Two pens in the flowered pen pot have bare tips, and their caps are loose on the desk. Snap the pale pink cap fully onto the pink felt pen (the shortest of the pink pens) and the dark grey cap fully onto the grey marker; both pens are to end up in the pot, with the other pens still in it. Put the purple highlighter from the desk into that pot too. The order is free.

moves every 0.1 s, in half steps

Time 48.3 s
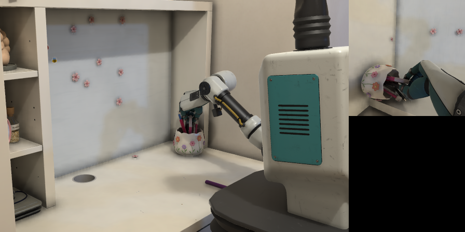C514 R515594631504571570400501505000t521536625i521555625m505543614r490538606l479542598e578595542

R498476499
R500480497
R501484498
hold
hold
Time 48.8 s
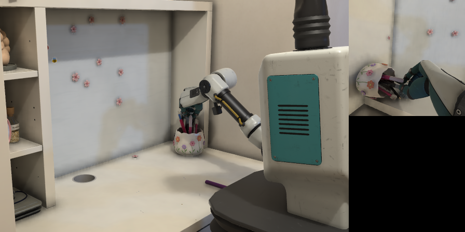C514 R515590631504569573400500505000t521536625i521555625m505543614r490538606l479542598e578595542

hold
R500492497t494494500i500508501m499516509r498521514l495518510
R498486496t494490500i500513501m499522511r498529515l494525511
R499470489i500511500m499520509l496518507
R497454479m500511504l499512502
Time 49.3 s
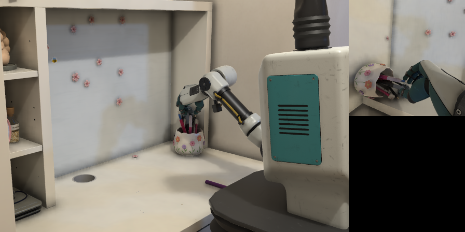C514 R514587630504569573400500505023t516527625i521566626m503564625r488565621l473563608e577595543

R488442458m500505501r500504501l499507501
R478440439
R478456418494494498500
R487478407488486495500
R508508407482476493500
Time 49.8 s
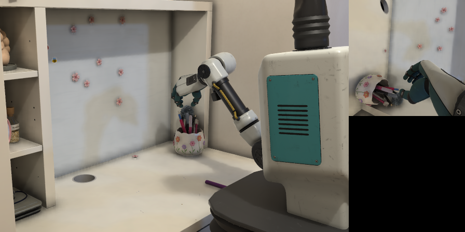C514 R511578613500572570400502499026t515526625i521567625m503568625r488568622l472570609e571595540

R526530414479472490500
R536542418478468489500
R536544418475468489500
R535546419475468489500
R535546419475468489500
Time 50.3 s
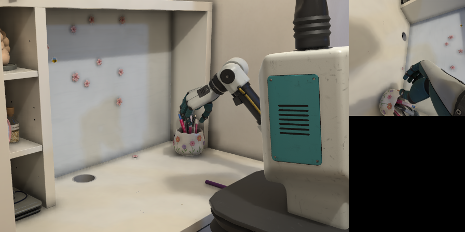C514 R518589593491584554404508472026t515526625i521567625m503568625r488568622l472570609e590597541

R533546418475466489500
R533544418475466489500
R533546418474468491500
R535546419474468491500
R535548419472468489500
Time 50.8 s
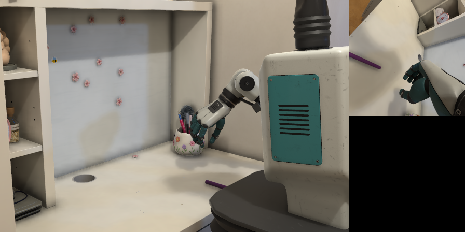C514 R526601573487593533416507446026t515526625i521567625m503568625r488568622l472570609e613590543

R531548421475468489500
R521558429475468489500
R512566439477470491500
R502568454478474492500
R497560466485480493500
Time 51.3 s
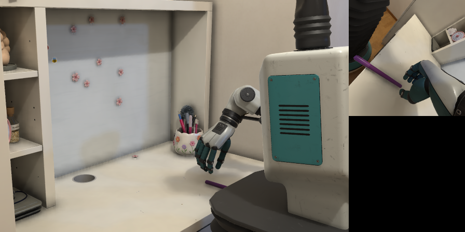C514 R530617557489599512433501426026t515526625i521567625m503568625r488568622l472570609e616594538

R496536480491488495500
hold
R501498498500498500500
hold
hold
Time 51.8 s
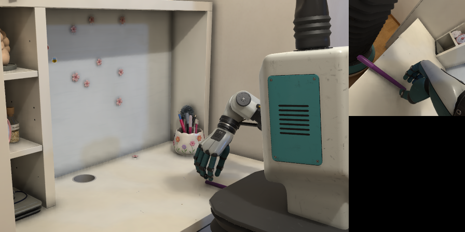C514 R530620556490599509436500423026t515526625i521567625m503568625r488568622l472570609e612599535

hold
R498508499t500504500i500499500m501499500r500496500l500496500
R498520499t500509498i500497499m501498499
R500528500t500503500i500499500m500499500
R500528500t500506498i500497499m500498499
R500518500t501509497i500495499m500497499
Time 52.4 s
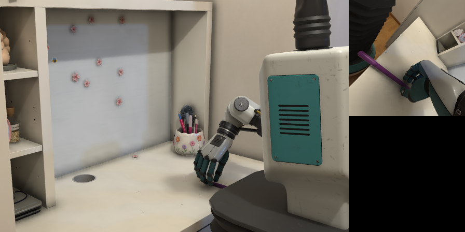C514 R530625556490599509436500423019t515532624i521565625m504566625r488564622l472566609e611601532

Rt500499500i500501500m500499500
Rt500501500i500499500
Rt500505499i500497500m500499500
Rt501509497i500496499m500497499
Rt500505499i500497500m500498500r500497500l501496500
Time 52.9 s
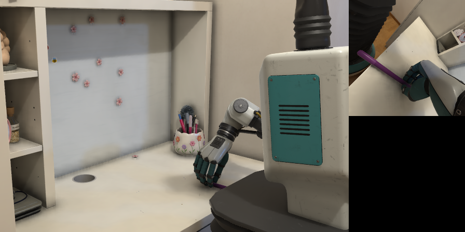C514 R530626556489599509436500423009t516539622i521563624m504564625r488564622l472566609e611602532

Rt500505499i500495499m500498500
Rm500498499
Rt500506498i500494499m500497499r500498500l500498500
Rr500498500
hold
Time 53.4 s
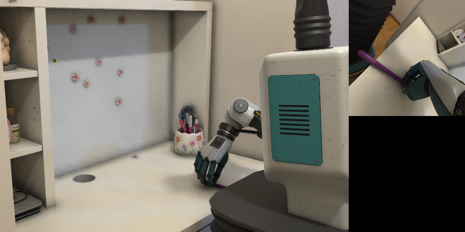C514 R530626556489599509436500423007t516540622i521562625m504563625r488560622l473561609e611602532

Rt501506498i499494498m500497499l500499500
R501498498r500499500
R501478498
R499452502503502500500
R491428513507504504500
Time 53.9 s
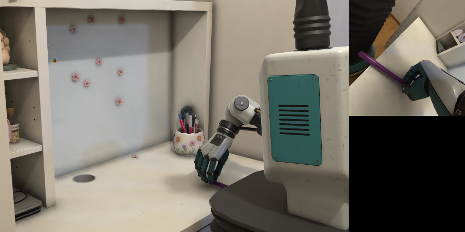C514 R530622557490599509436500424007t516540622i520562624m504562624r488558622l473561609e611600534

R482420527513504506500t500505499i500495499
R471422549523508509500t500503499i500496499m500499500
R460428568532510512500l500499500
R452434578536512513500t500504499m500498500r500499500
R452436580538512514500t500506498i500496499
